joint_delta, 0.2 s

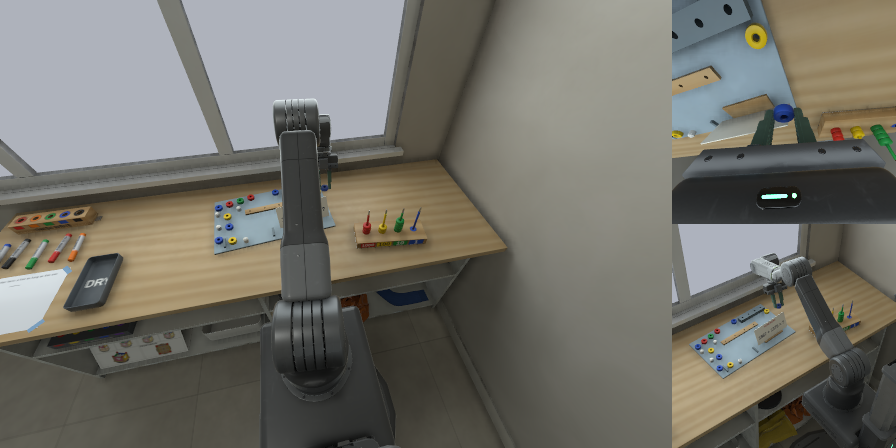R joints 6 72 39 0 94 1, 672 -124 108, -42 5 -91, -11 -99 0, 28. Torso joints 485. Base. Head -11 49. Camera -90 -16 764, 64 -13 -76, -20 -98 0

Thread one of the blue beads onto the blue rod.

R533458557485487469473 B500500500
